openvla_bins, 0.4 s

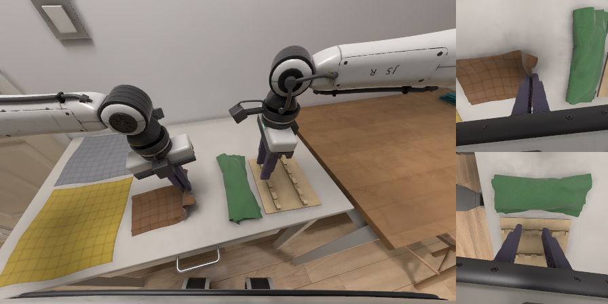R 101 45 435, 1 67 75, -5 -74 67, 43. L -122 99 437, 14 64 76, 94 -32 10, 4. Base. Head 0 48. Camera 1260, 0 -67 -74

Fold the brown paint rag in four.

128 128 128 128 128 128 85 104 125 112 134 146 110 6 128 128 128 128 128
